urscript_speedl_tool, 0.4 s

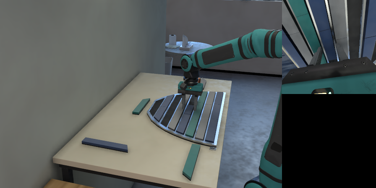R 230 618 1374, 0 100 0, -95 0 31, 45. Camera 1449, 0 37 93, 100 1 0

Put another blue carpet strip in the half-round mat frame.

speedl(in_tool([-0.001, 0.000, -0.019, 0.00, 0.00, 0.00]), a=5)
rq_move(146)
